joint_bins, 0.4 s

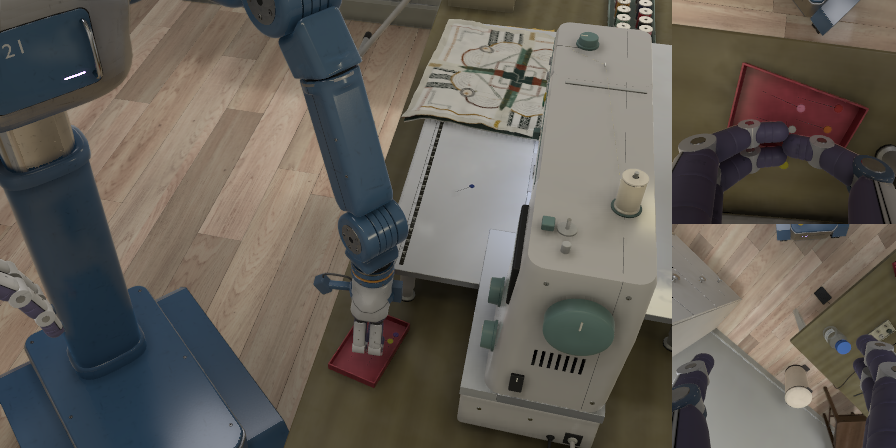R joints 136 0 45 0 -88 -90, 668 -225 485, 3 0 -100, 0 100 0, 126, tips 0 -75 146, 12 74 147, -12 74 147. L joints 108 6 83 -5 -24 -48, 570 267 36, 1 0 -100, -69 72 0, 0, tips 0 8 129, 12 -5 130, -12 -5 131. Torso joints 810. Camera 1175 -189 1006, -60 40 -69, 57 82 -2

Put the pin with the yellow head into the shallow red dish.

128 128 128 128 128 128 255 128 128 128 128 128 128 128 128 128 117 125 124 131 133 127 0 128 128 128 128 128 128 128 128 128 128
